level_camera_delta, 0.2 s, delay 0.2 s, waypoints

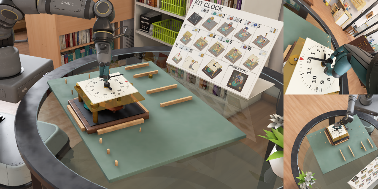R -98 518 1012, 1 100 0, -3 0 -100, 7, tips 14 25 91, 15 51 91, 6 38 54. Base. Camera 649, 1 49 87, 100 -3 0

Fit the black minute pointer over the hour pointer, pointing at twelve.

R500508500500500500493t500503499i501495497m500499501 B500500500
